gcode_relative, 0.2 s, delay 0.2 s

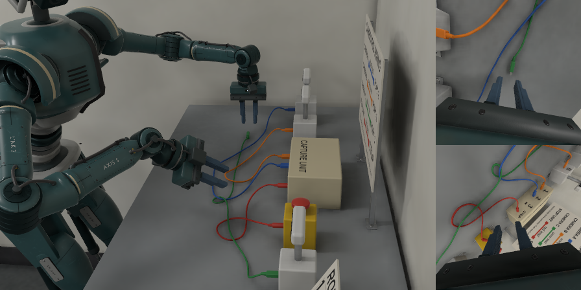R 494 -158 967, 72 40 -57, -2 83 55, 30. L 499 337 904, 0 1 -100, -100 -4 0, 26. Base. Camera 704 -1265 1587, -17 89 -43, 98 17 -5

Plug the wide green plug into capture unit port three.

T1 G91 G1 X-7.7 Y26.6 Z3.6 A3.8 B0.0 C-0.1 S29.9
T2 G91 G1 X-1.6 Y-2.0 Z-5.2 A0.1 B0.0 C0.5 S25.9
